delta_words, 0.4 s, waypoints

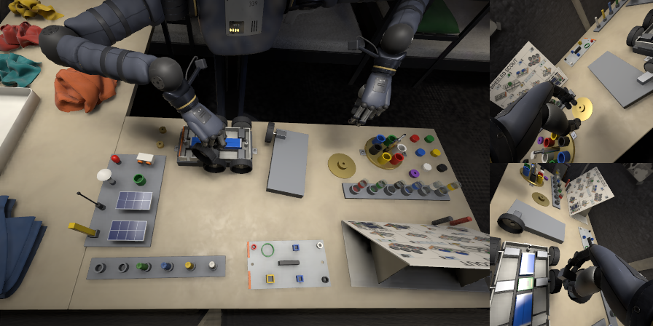R -59 576 369, -1 100 -2, 85 0 -53, 18, tips 15 31 124, 24 63 125, 6 64 125, -10 42 56, -22 42 51. L 385 561 472, 0 100 0, 23 0 97, 27, tips 15 -26 125, 24 -68 126, 7 -67 125, -10 -41 66, -22 -40 60. Base. Camera 744, 6 89 46, 100 -6 0

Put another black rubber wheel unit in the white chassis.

R left 81 down 57 away 24 ccw 28 close 14t501510498i499493498m500496498r500500500l501499501 L right 0 open 1t500500500m500501500r500500499l500500500 B500500500
